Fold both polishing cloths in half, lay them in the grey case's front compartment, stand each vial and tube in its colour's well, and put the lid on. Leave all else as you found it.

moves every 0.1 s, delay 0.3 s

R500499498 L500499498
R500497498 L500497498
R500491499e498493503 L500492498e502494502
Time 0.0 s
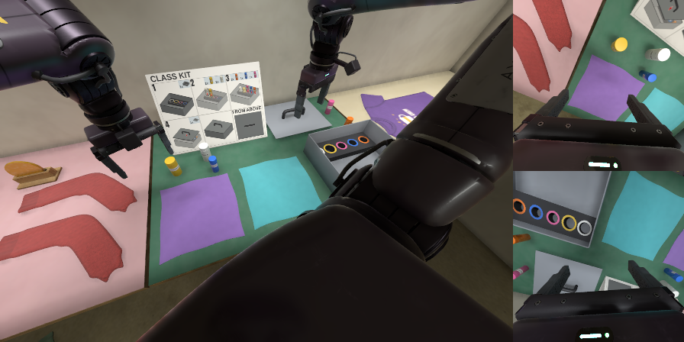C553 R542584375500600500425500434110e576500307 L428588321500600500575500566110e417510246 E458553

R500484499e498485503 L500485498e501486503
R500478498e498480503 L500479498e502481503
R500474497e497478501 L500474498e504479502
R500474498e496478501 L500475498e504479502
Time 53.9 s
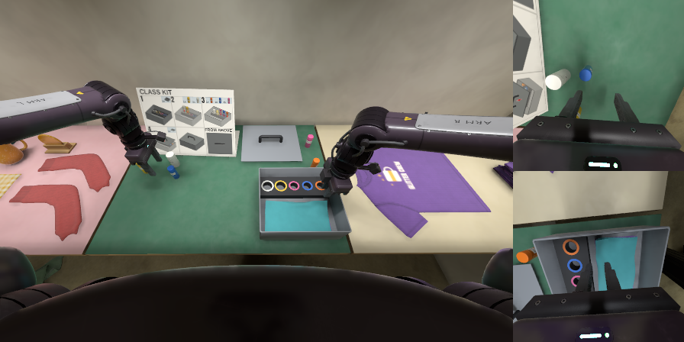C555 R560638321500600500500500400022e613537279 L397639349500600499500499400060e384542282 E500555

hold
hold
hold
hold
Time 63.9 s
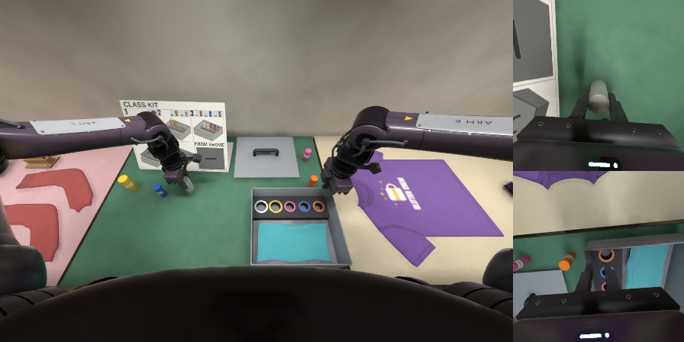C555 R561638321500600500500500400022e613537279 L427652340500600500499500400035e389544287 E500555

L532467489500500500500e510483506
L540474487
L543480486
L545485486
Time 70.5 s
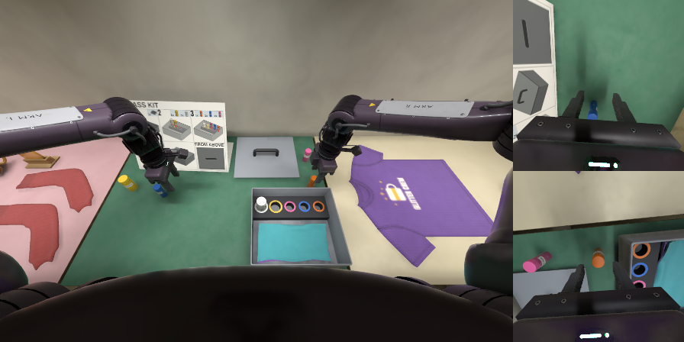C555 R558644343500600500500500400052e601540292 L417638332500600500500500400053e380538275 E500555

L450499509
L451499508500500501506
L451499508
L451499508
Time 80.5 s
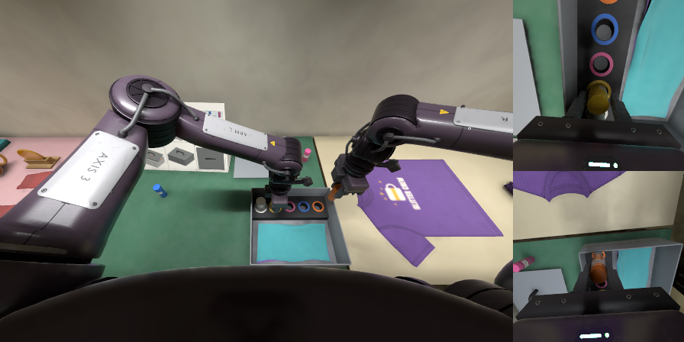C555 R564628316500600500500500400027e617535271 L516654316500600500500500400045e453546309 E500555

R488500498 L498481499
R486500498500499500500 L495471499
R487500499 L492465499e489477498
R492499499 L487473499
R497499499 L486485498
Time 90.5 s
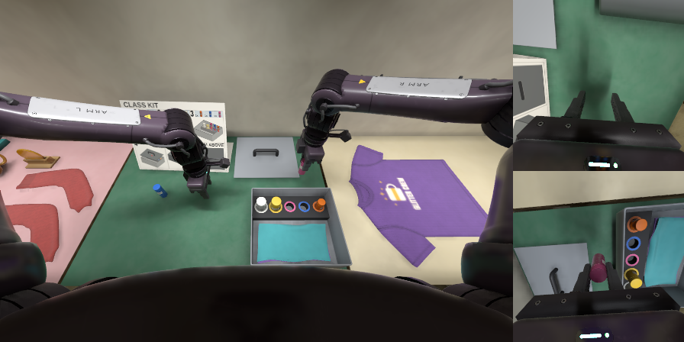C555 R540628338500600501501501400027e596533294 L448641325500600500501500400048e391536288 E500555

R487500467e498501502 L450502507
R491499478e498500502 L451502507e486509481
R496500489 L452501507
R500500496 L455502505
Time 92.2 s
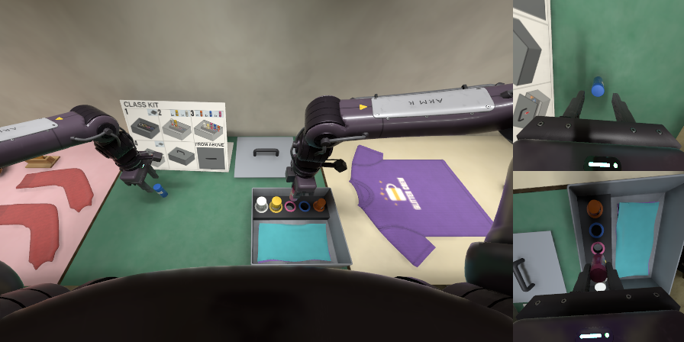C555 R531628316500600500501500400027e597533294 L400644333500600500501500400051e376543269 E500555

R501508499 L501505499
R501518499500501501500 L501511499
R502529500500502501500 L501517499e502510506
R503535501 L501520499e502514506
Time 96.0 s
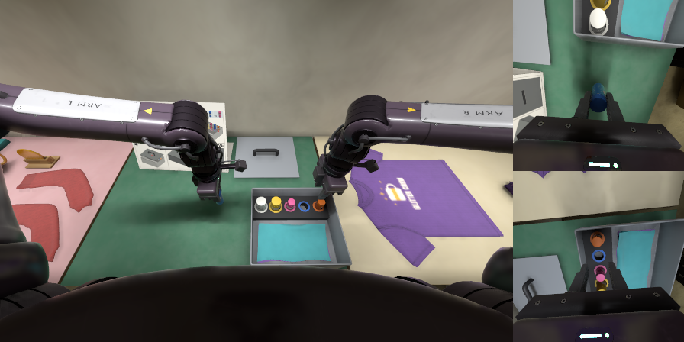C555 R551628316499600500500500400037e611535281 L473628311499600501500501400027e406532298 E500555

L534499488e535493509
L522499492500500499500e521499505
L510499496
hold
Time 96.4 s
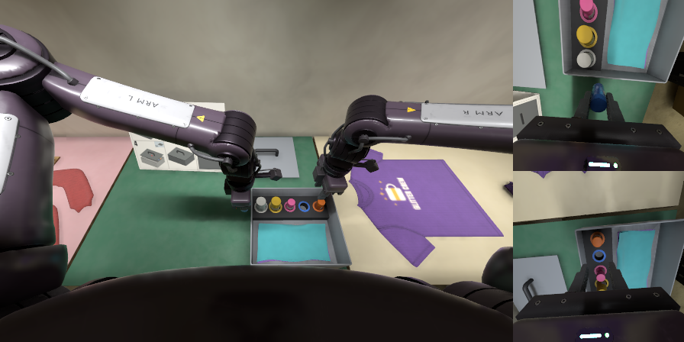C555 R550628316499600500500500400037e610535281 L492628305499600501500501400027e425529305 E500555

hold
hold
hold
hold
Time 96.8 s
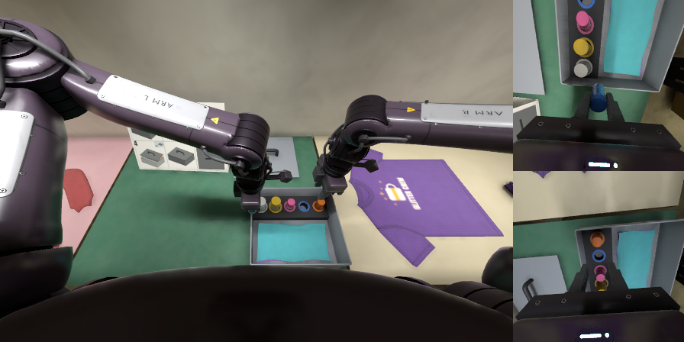C555 R550628316499600500500500400037e611535281 L495628304500600500500500400027e427529305 E500555

L498500499
R498499499 L497500499
hold
hold
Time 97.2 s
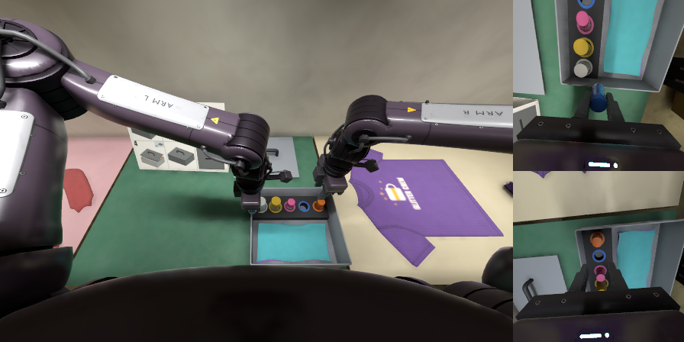C555 R551628316499600500500500400037e611535281 L495628304500600500500500400027e427529305 E500555

hold
hold
B502494500
B504483500
B507471500
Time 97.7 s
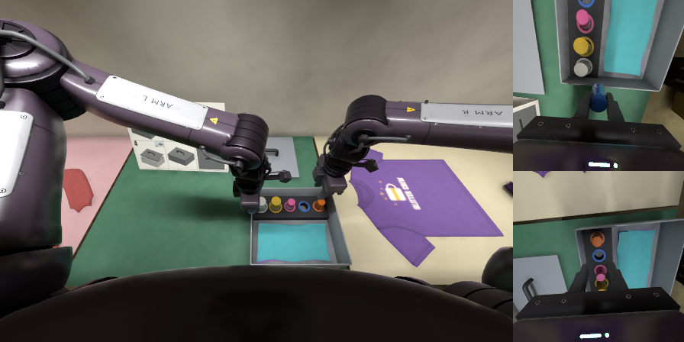C555 R550628316499600500500500400037e611535281 L495628304500600500500500400027e427529305 E500555

B509462500
B511454500
B512450500
B513448501
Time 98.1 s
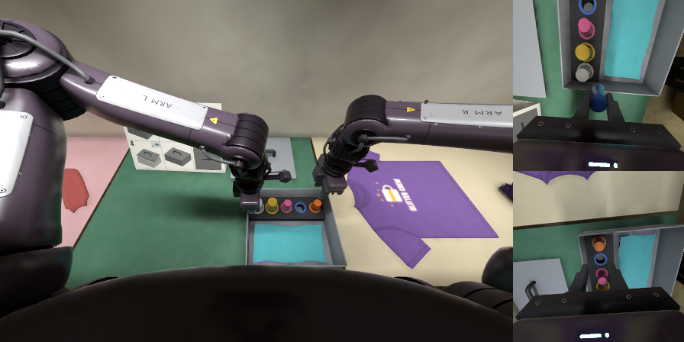C555 R551628316500600500500500400037e615535282 L495628304501600500500500400027e432529306 E500555

B513448501
B512452500
B510458500
B508467500
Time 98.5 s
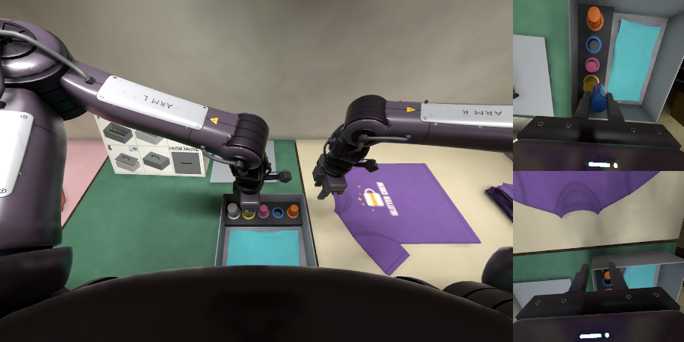C555 R550628316499600500500500400037e613535282 L494628304500600500500500400027e429529306 E500555

B506477500
B503489500
hold
hold
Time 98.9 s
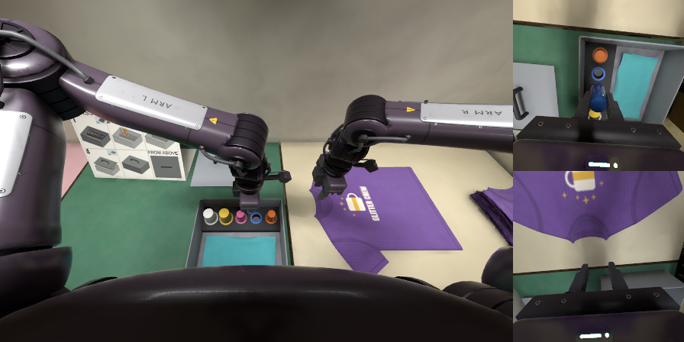C555 R549628316499600500500500400037e609534281 L493628304500600500500500400027e425529305 E500555

hold
hold
hold
hold
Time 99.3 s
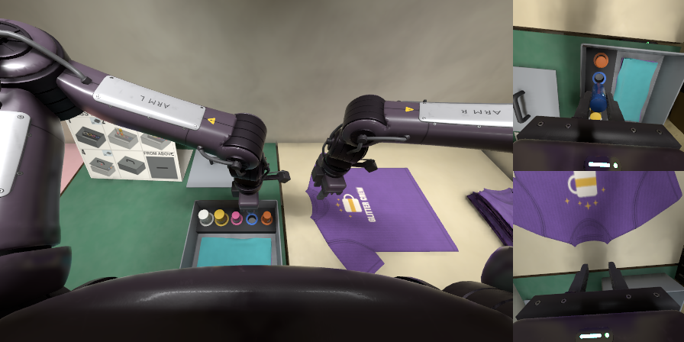C555 R550628316500600500500500400037e611534282 L494628304500600500500500400027e427529305 E500555

hold
hold
hold
L499501499
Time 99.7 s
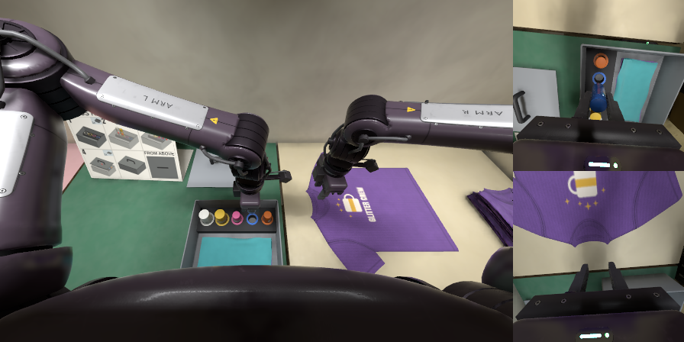C555 R550628316499600500500500400037e610535281 L494628304500600500500500400027e426529305 E500555

L500509499
L500518498
L499528498
L498535498
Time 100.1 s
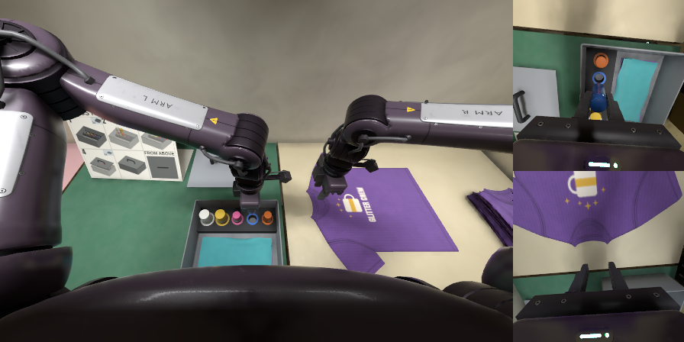C555 R550628316499600500500500400037e611535281 L495629304500600500500500400027e427530305 E500555

L499532498
L499525498
L499520498e506511502
L499517499e505508502
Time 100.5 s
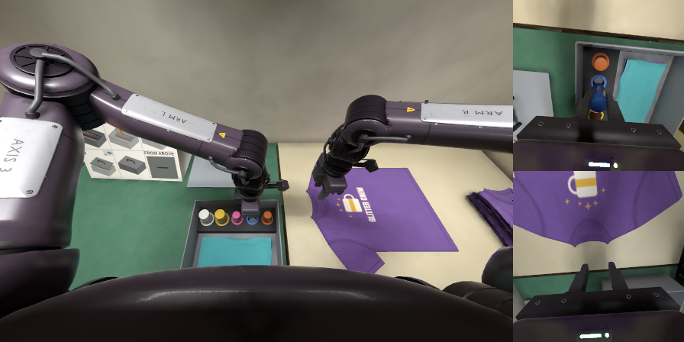C555 R550628316499600500500500400037e611535281 L494642304500600500500500400027e430539308 E500555

L499515500
L499514499500500500510
L499510499
L499504499
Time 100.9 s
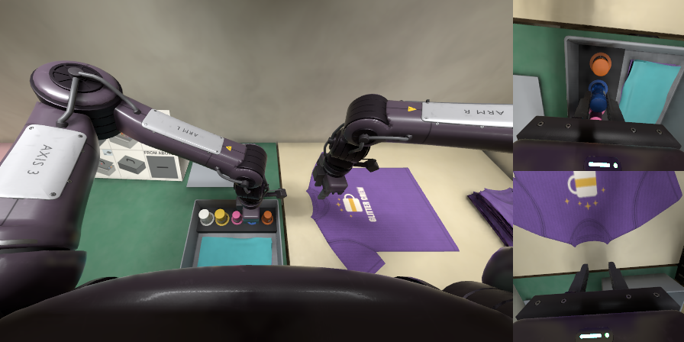C555 R550628316499600500500500400037e611535281 L494651304500600500500500400027e432543309 E500555

hold
hold
hold
hold
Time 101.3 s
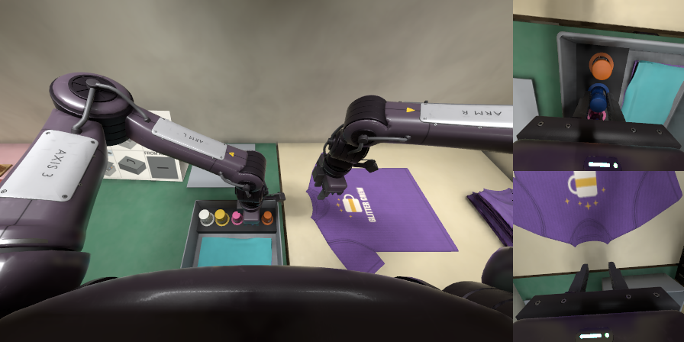C555 R550628316499600500500500400037e611535281 L494655303500600500500500400037e433545309 E500555

L499491499
L499480500
L498468501
L495462505500500500503e488475494
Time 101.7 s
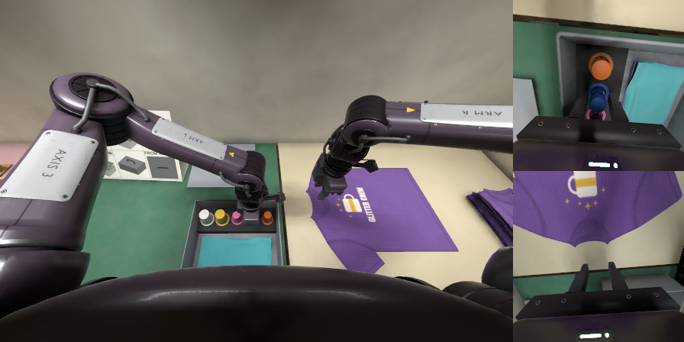C555 R550628316499600500500500400037e611535281 L494654303500600500500500400037e432544309 E500555

L488470520e484479493
L481483535500500500504e481487493
L477494543
L476499545
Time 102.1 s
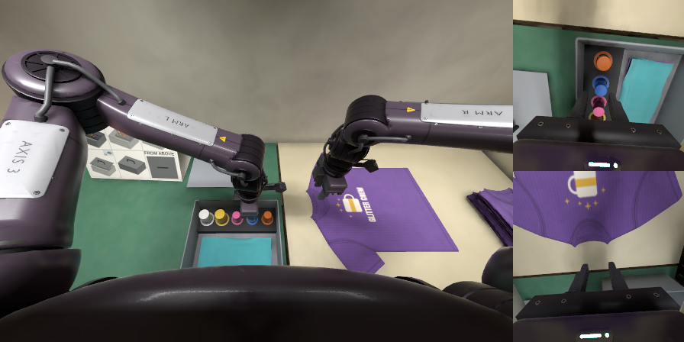C555 R550628316499600500500500400037e610535281 L492639308500600501500501400037e427535307 E500555

L476499544
L476499544500500500504
L476500543e500499500
L476500543
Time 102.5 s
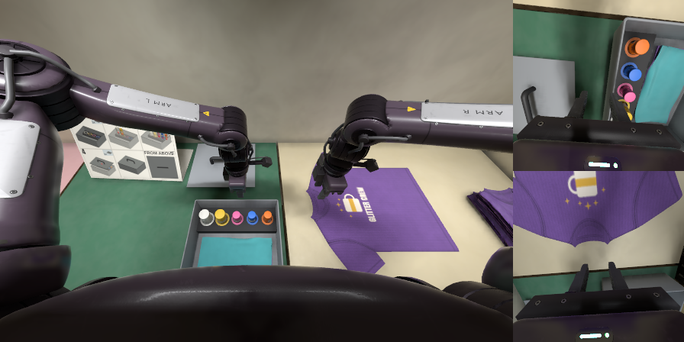C555 R550628316499600500500500400037e611534281 L482638328500600500500500400041e420533304 E500555

L476499544
L476500543500500500504
L477499544
L477500543501500500500
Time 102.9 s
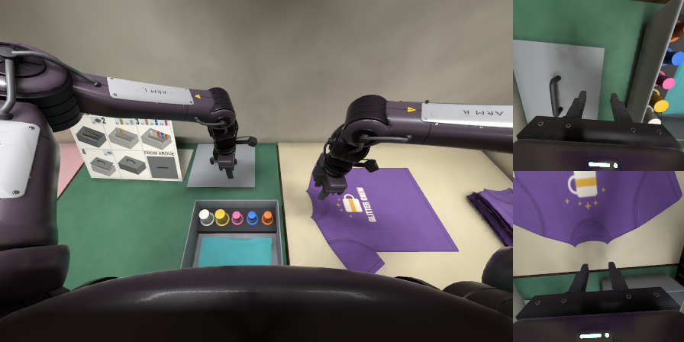C555 R550628316499600500500500400037e611535281 L471638348500600499500499400045e421534305 E500555

L479508538e518521508
L483515531e518529508
L490519517e516526506
L496519505e511518504
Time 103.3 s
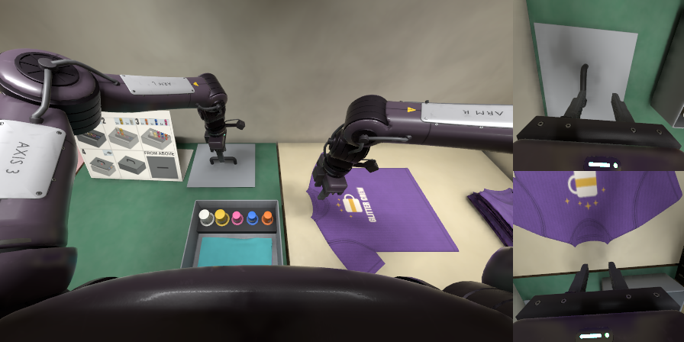C555 R550628316499600500500500400037e611535281 L462640367500600499500499400049e427540307 E500555

L499511499e506511502
hold
L499499498
hold
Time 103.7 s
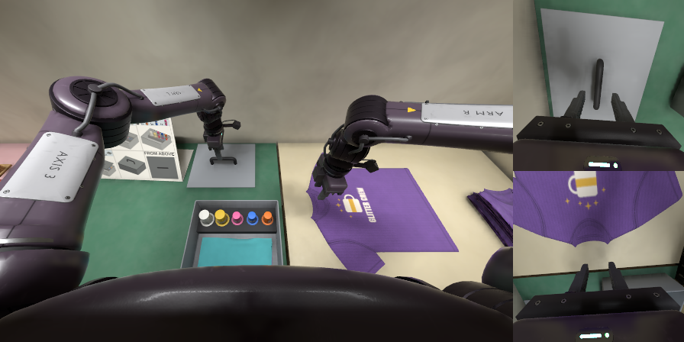C555 R550628316499600500500500400037e611535281 L459647372500600499499499400049e430547309 E500555

L499501499
L500507499
L501513499
L501519498
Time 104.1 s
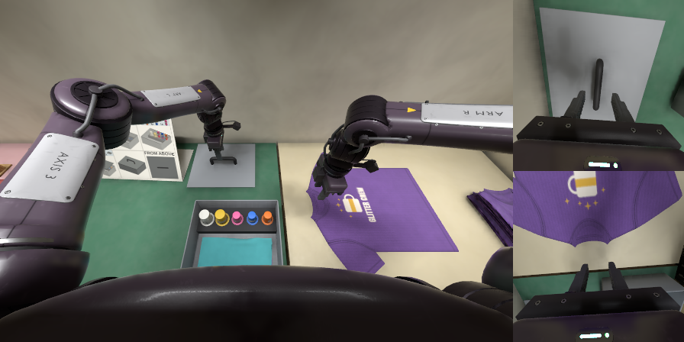C555 R550628316499600500500500400037e611535281 L459647373500600500500500400049e430548309 E500555

L501522498
L500520498
L500516499501499500460e509517501
L499510498501499500460e507515501
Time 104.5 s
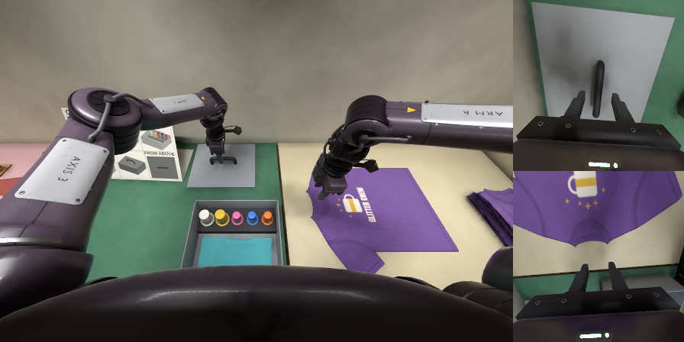C555 R550628316499600500500500400037e611535281 L460656373500600500500500400049e433553309 E500555

L499505497500500500460e506509500
L499501498e506505501
L500500498500500500460
L499498499500500500472
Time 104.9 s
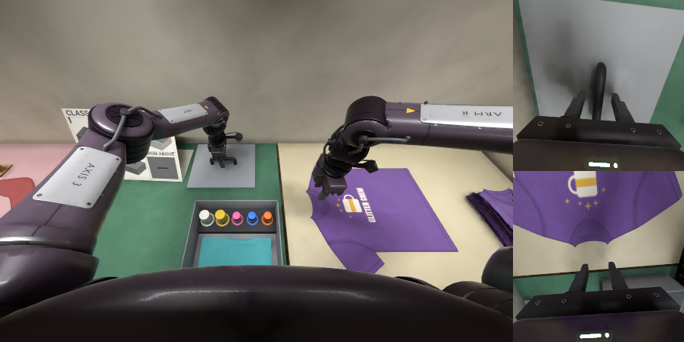C555 R550629316499600500500500400037e611535281 L460661373500600500500500400042e435558309 E500555

hold
L499499498
hold
hold
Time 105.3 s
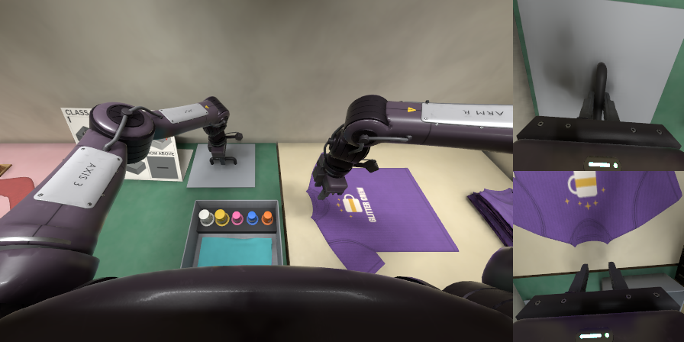C555 R550628316499600500500500400037e611535281 L460661373500600500500500400016e435558309 E500555

hold
hold
L499499497
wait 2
L499490497
L499479496
L500465494
L501457489
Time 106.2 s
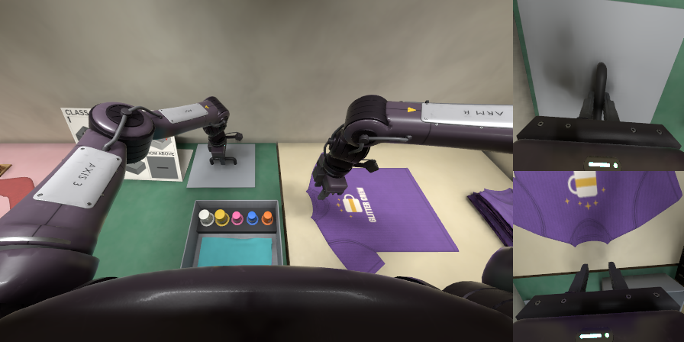C555 R550628316499600500500500400037e611535281 L460661372500600500500500400016e434557309 E500555

L503455480
L506460470
L508469460e474479490
L510479454e476486490
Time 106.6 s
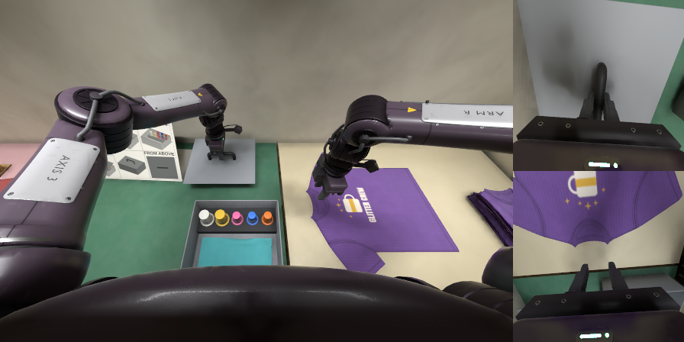C555 R550628316499600500500500400037e611535280 L461645369500600500500500400016e425546307 E500555

L511488451e480492491
L511495449e484494492
L511498450e489491493
L512499449e491492494
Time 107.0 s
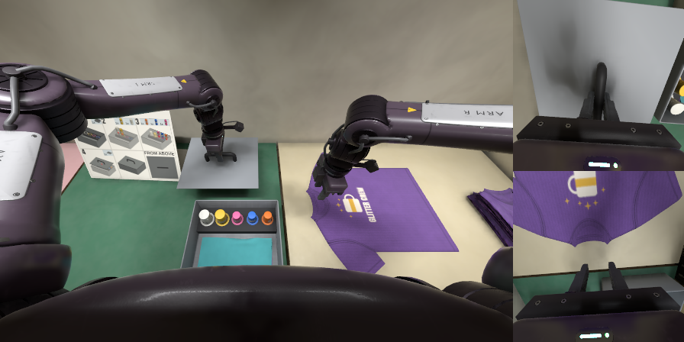C555 R550628316499600500500500400037e611535281 L465633352500600501500501400016e413538303 E500555

L512499448e494497496
L511499449e494500497
L511499449e498501499
L511499449e502501501
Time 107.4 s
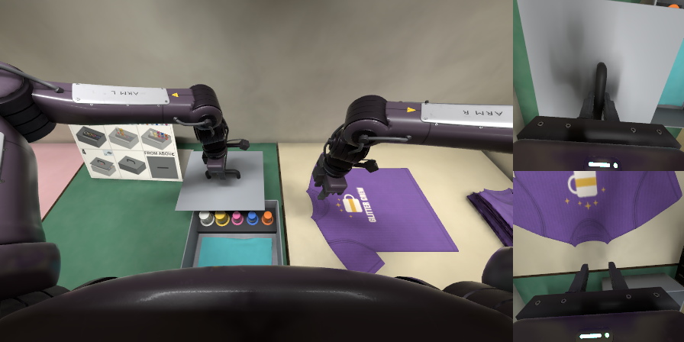C555 R550628316499600500500500400037e611535281 L470633329500600500500500400016e407535299 E500555

L511500449e507503504
L511500450e510502505
L511500451
L510500455
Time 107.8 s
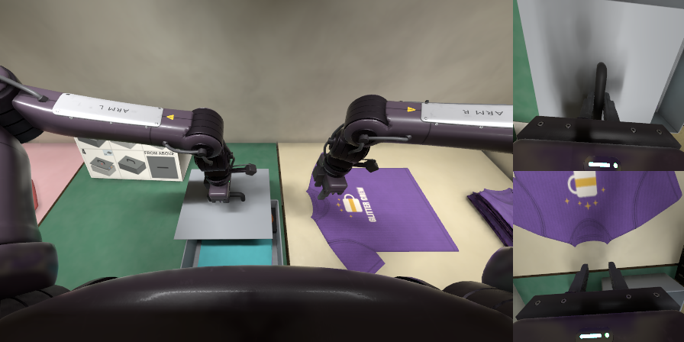C555 R550628316499600500500500400037e611534281 L475633307500600500500500400016e408536300 E500555

L508501465
L505503477
L502501488
hold
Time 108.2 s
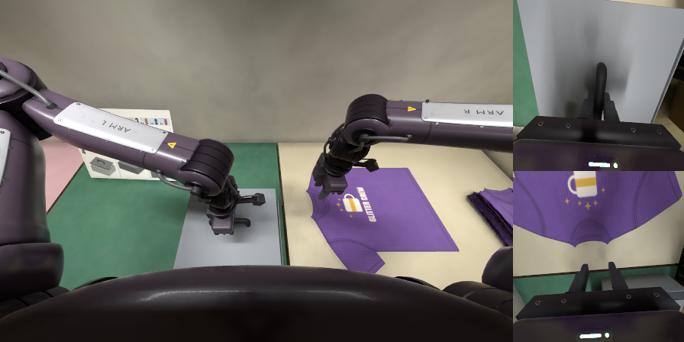C555 R550628316499600500500500400037e611534281 L479633287500600500500500400016e414537303 E500555

hold
hold
hold
hold
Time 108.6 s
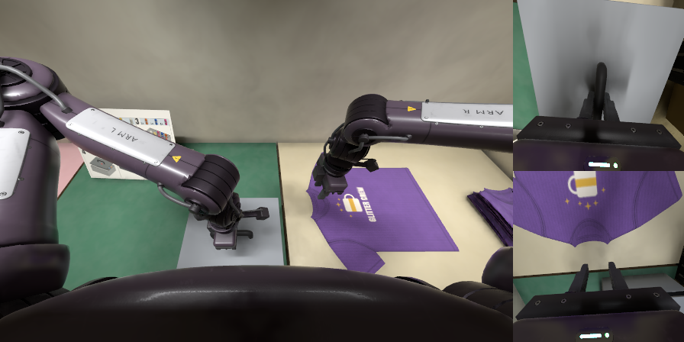C555 R550628316499600500500500400037e611534281 L480634283500600500500500400016e416538304 E500555

L500500500
hold
hold
hold
L499499499
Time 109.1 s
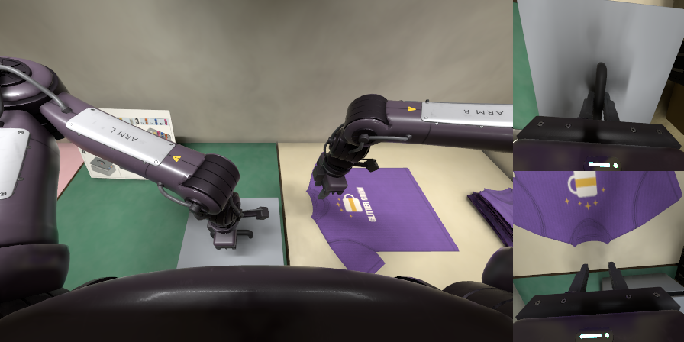C555 R550628316499600500500500400037e611534281 L480634283500600500500500400016e416538304 E500555

L500501500501501500500
L500503501
L500503500
L500503499
L499503498
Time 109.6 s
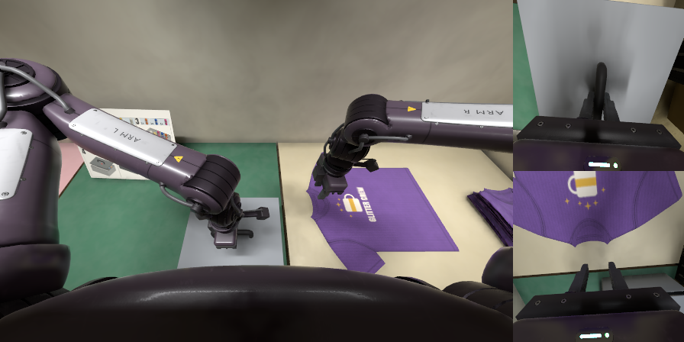C555 R550628316499600500500500400037e611534281 L481635284500600501499501400016e416538305 E500555

L499503499
L499503499
L500503499
L500503499
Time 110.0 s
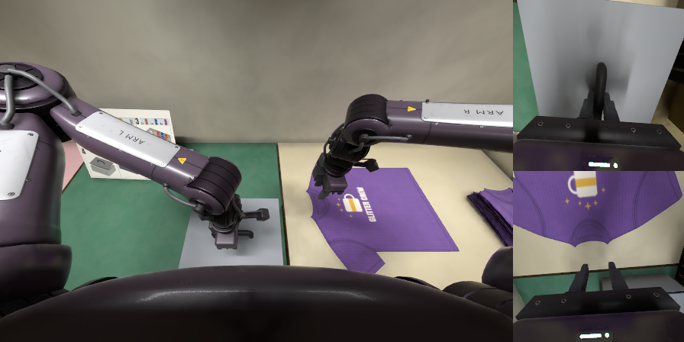C555 R550628316499600500500500400037e611534281 L481637284500600500499500400016e417540305 E500555

L499502499
L499503499
L499504499
L499499499
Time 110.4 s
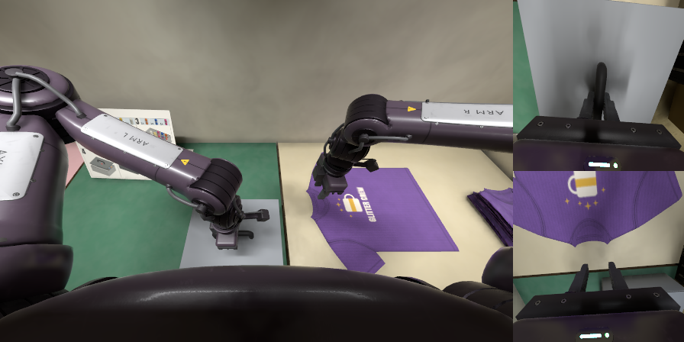C555 R550628316499600500500500400037e611534281 L481638284500600500499500400016e417541305 E500555

hold
hold
hold
hold
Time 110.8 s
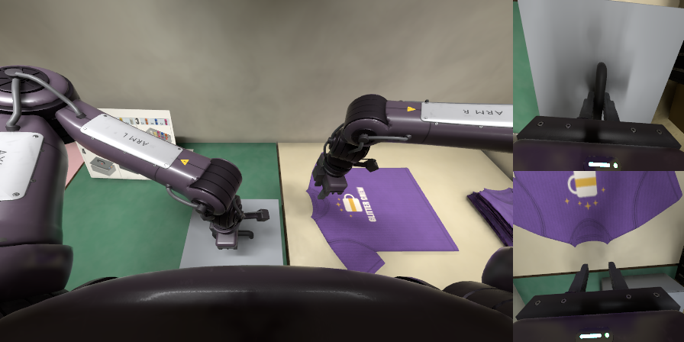C555 R550628316499600500500500400037e611535281 L481638284500600500499500400016e417541305 E500555

hold
L499500499500500500529
hold
hold
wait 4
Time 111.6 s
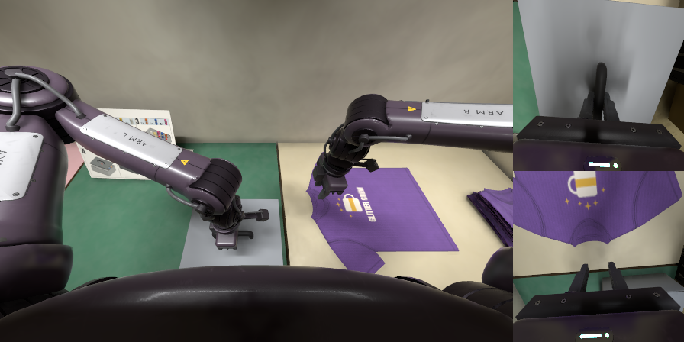C555 R550628316499600500500500400037e611534281 L481638284500600500499500400019e417541305 E500555

hold
L500496498
L500488499
L499477499e497475494
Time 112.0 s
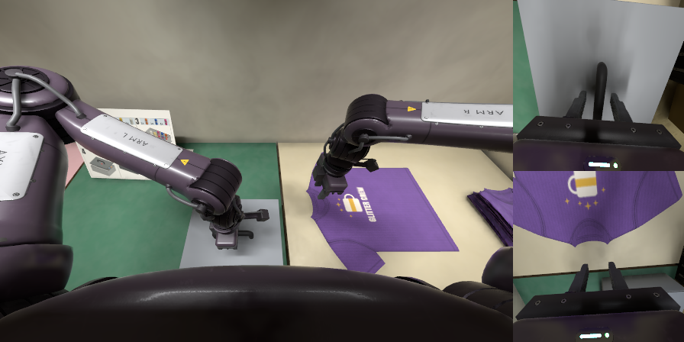C555 R550628316499600500500500400037e611534281 L481638284500600500499500400045e417541305 E500555

L498464499e494463489
L494456501e485462482
L484457507e472462472
L473462513e461473466
